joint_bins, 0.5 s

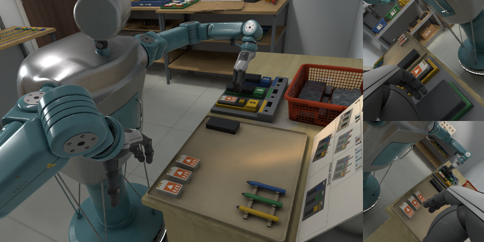R joints 98 69 -44 104 127 -103 -49, 449 -311 951, 0 -1 -100, -11 99 0, 96, tips 15 -12 123, 21 106 124, 4 106 125. L joints 82 83 -58 91 123 -90 -83, 466 426 803, 0 1 -100, 4 100 1, 62, tips 15 -8 124, 21 -84 125, 4 -85 125. Torso joints 101. Base. Camera 734 -608 1317, -40 74 -54, 90 42 -9

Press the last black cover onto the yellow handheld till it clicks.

128 128 128 128 128 128 128 255 128 128 128 128 128 128 128 128 128 149 115 123 170 126 143 182 166 128 127 128 128 128 128 128 128 128 128 128 128 128
